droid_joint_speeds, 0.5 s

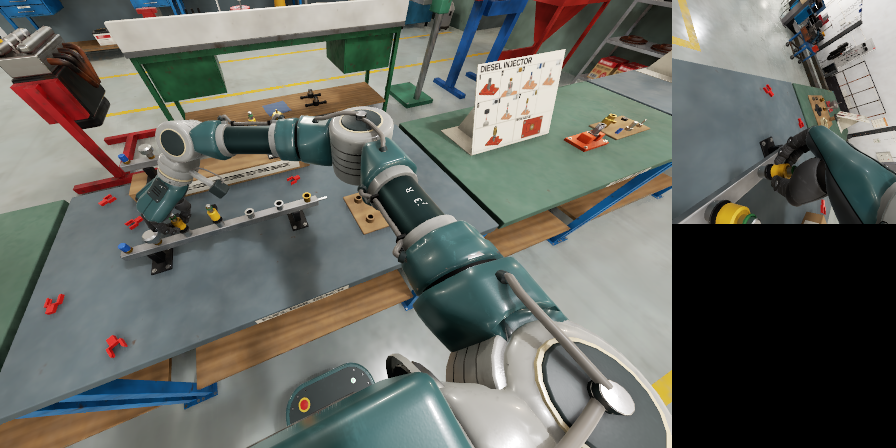R joints 89 6 -94 69 117 -53 -74, 565 203 120, 29 16 -94, -50 87 -1, 12, tips 16 33 124, 24 60 125, 6 60 126, -9 40 58, -21 41 52. Torso joints 721. Base. Camera 126 -28 553, 55 -22 -80, -37 -93 0

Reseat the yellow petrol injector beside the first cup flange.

[0.09, 0.03, 0.00, 0.08, -0.05, 0.04, 0.23, 1.00, -0.002, -0.011, 0.009, 0.001, 0.004, 0.004, 0.000, 0.003, 0.003, -0.001, 0.002, -0.003, 0.000, 0.000, 0.000, 0.000, 0.000, 0.000, 0.000]
